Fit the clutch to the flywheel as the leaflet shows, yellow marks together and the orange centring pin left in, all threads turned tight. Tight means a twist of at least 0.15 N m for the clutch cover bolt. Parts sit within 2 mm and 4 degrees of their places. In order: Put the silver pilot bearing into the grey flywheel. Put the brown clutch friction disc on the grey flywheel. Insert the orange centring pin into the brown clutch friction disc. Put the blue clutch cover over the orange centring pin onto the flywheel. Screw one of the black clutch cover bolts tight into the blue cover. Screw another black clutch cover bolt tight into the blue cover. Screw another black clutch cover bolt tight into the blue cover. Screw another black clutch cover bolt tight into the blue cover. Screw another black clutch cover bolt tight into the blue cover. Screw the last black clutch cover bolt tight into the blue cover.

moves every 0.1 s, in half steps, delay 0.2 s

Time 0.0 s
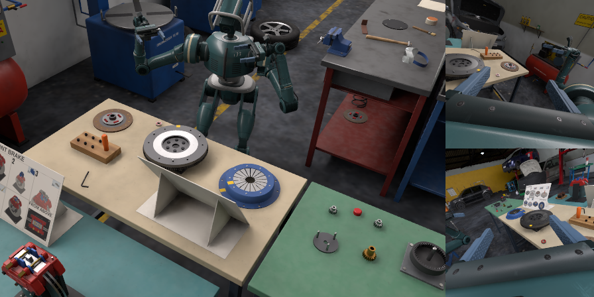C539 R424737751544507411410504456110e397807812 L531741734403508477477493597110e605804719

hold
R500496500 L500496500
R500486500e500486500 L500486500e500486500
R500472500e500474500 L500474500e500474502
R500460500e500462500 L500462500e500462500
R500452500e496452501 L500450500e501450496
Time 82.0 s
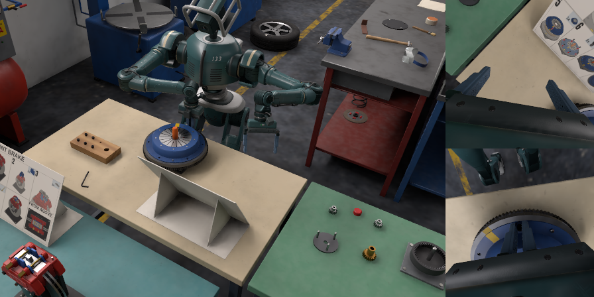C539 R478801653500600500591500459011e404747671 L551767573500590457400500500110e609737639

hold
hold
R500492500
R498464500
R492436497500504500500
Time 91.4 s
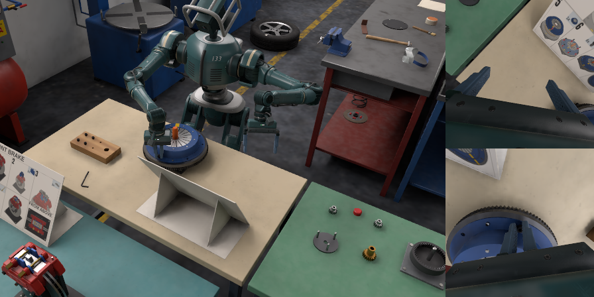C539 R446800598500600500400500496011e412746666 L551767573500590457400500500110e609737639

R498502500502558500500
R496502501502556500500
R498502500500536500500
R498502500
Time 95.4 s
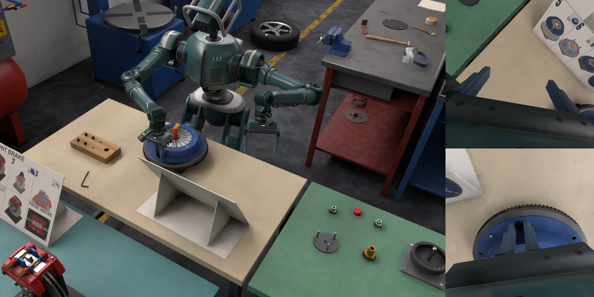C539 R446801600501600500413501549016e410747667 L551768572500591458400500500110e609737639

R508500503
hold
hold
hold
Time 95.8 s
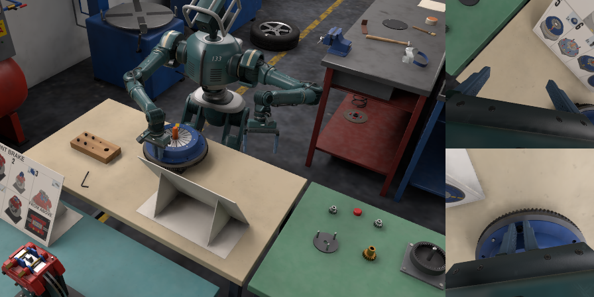C539 R446800598501600501413500550014e412746666 L550767573500590457400500500110e609737639

R504500489
R507500481
R516500499
R524498523
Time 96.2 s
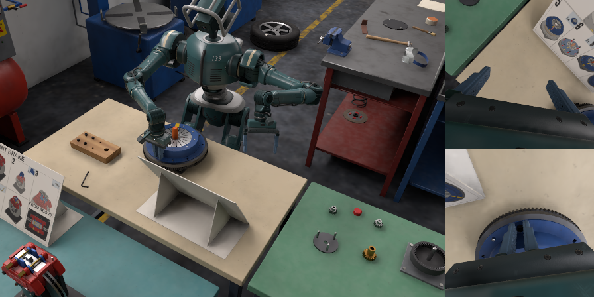C539 R446801598500600501413500550015e413746666 L550767573500590457400500500110e609737639

R513500533
R492498525
R476500500
R475500481
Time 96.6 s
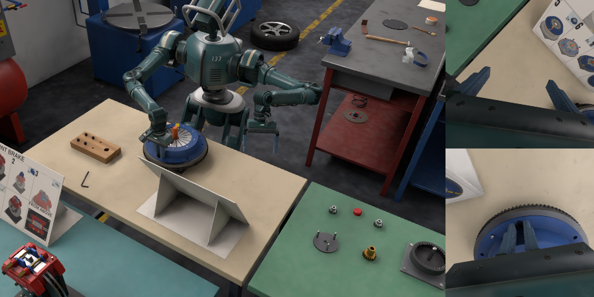C539 R447801600499600500413500550014e411747667 L550768572500591457400500500110e609737639

R487500471
R508502477
R526502504
R530500528
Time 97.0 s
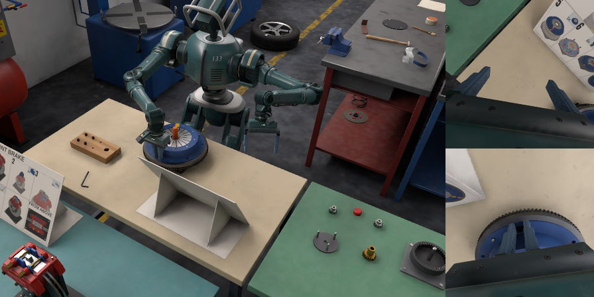C539 R445800597501600501413501549015e412746666 L551767573500590457400500500110e609737639

R513500533
R490500525
R475500502
R473500481
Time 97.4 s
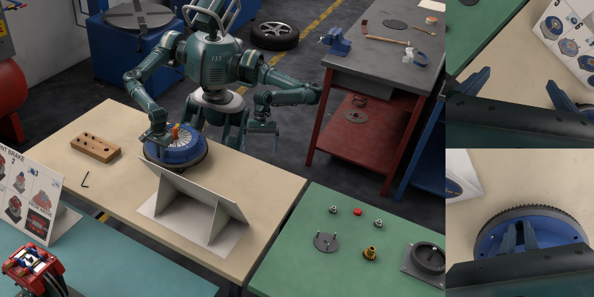C539 R447801600500600500413500550014e411747667 L550767572500590457400500500110e609737639

R487500471
R508500477
R526502504
R528500527
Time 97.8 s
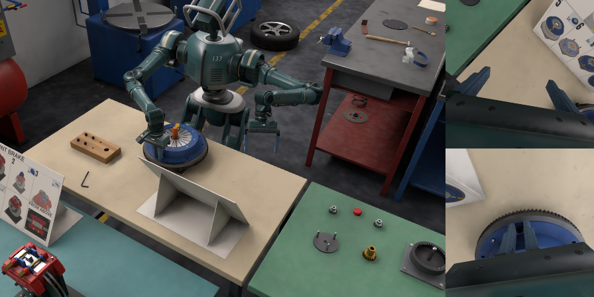C539 R445801597501600501413501549015e413746666 L551767573500590457400500500110e609737639

R513500533
R490500525
R475500502
R473500481
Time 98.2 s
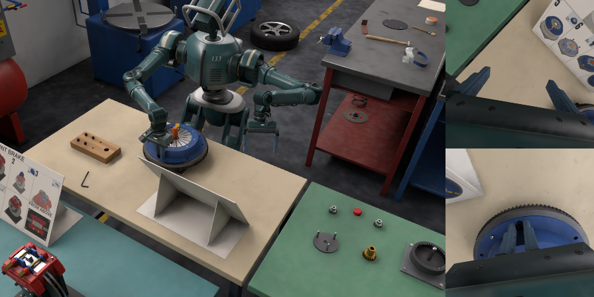C539 R447801600499600500413500550014e411747667 L550767572500590457400500500110e609737639

R487502471
R508502475
R526502504
R530498528
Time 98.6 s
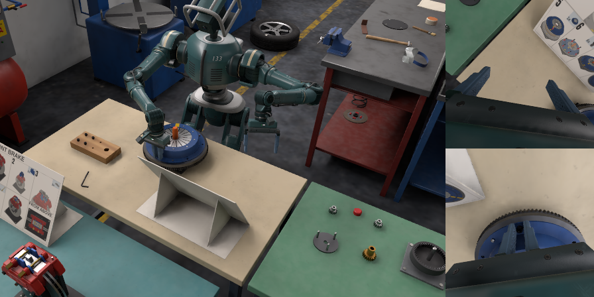C539 R445801597501600501413501549015e413746666 L551767573500590457400500500110e609737639

R514498535
R490498525
R475500502
R473500481
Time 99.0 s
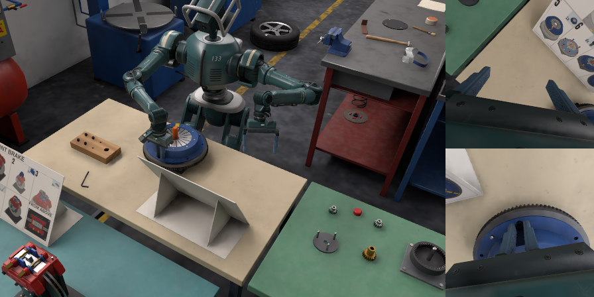C539 R447801600500600500413500550014e411747667 L550767572500590457400500500110e609737639

R487500471
R508502477
R526502504
R530500528
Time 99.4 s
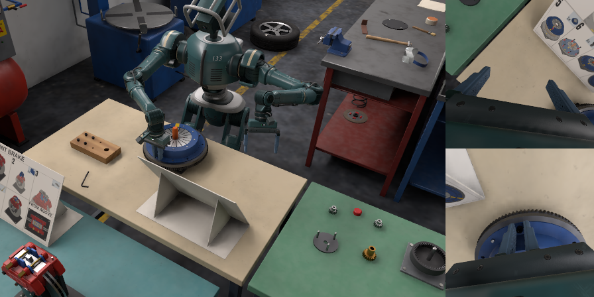C539 R445801597501600501413501549015e412746666 L551767573500590457400500500110e609737639

R514500535
R490498525
R475500502
R473500481
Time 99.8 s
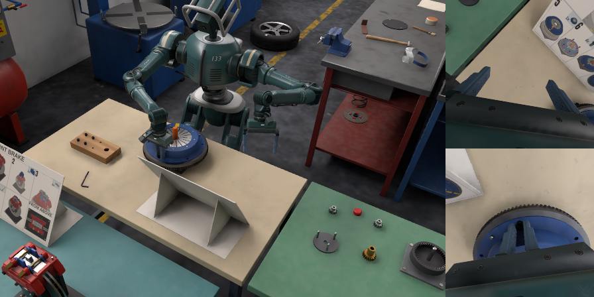C539 R447801600500600500413500550014e411747667 L550768572500590457400500500110e609737639

R487500471
R508502477
R526502504
R530498528
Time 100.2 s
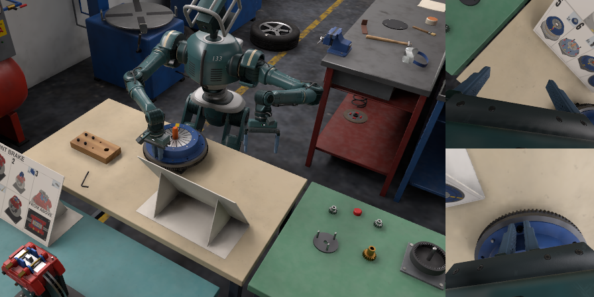C539 R445801597501600501413501549015e412746666 L551767573500590457400500500110e609737639

R514498535
R492498525
R475500502
R473500483502496500500
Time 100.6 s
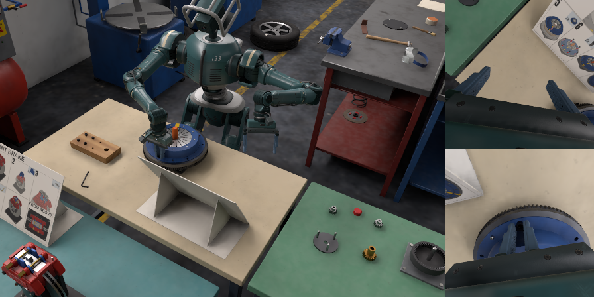C539 R447801600500600500413500550014e411747667 L550768572500591457400500500110e609737639

R485498483500484502500
R501498492500466502500
R508498501500446502500
R506496503500434500500
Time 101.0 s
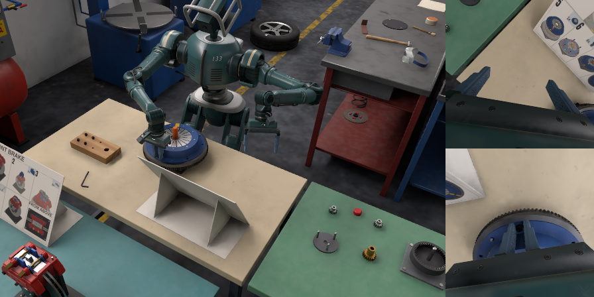C539 R445801598501600500411501545015e412746666 L551767573500590457400500500110e609737639

R502496500500444500500
R500500498500462500500
R500500498500482500500
hold
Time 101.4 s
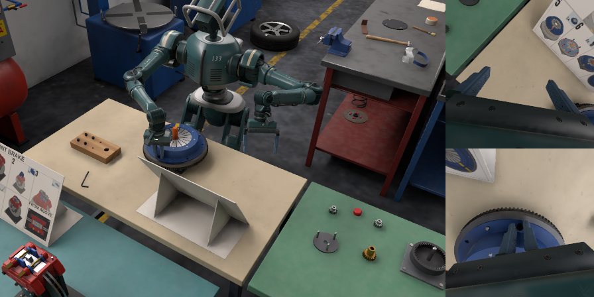C539 R446800599500600501400500506014e412746666 L551767573500590457400500500110e609737639

hold
R500500500500500500485
hold
hold
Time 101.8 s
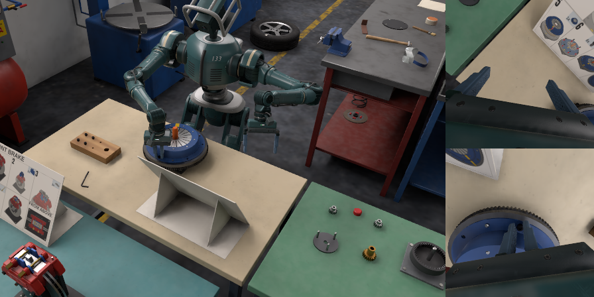C539 R446800598500600501400500498014e412745666 L551767573500590457400500500110e609737639

hold
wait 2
R500500500500516500500
R500500500500534500500
R498500500500542500500
